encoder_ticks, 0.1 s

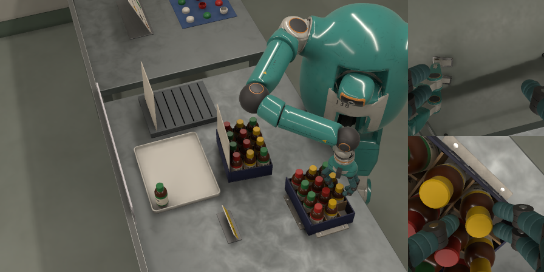R joints 91 40 -78 99 91 -82 4, 431 -39 109, -1 3 -100, 30 95 3, 33, tips 0 -25 145, 12 24 147, -12 24 147. L joints 83 119 -65 112 -67 94 21, 296 483 287, -1 0 -100, 100 9 -1, 90, tips 0 54 146, 12 -53 147, -12 -53 147. Torso joints 485. Base. Camera 1572 -209 1619, -64 -15 -75, -18 98 -4
3087,2504,1155,3169,3078,1118,2095,33,0,-25,145,12,24,147,-12,24,147,2987,3398,1305,3328,1290,3120,2291,90,0,54,146,12,-53,147,-12,-53,147,485,0,0,2048

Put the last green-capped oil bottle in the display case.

3096,2508,1164,3172,3089,1108,2096,33,0,-26,145,12,24,147,-12,25,147,2987,3398,1305,3328,1290,3120,2291,90,0,54,146,12,-53,147,-12,-53,147,485,0,0,2048
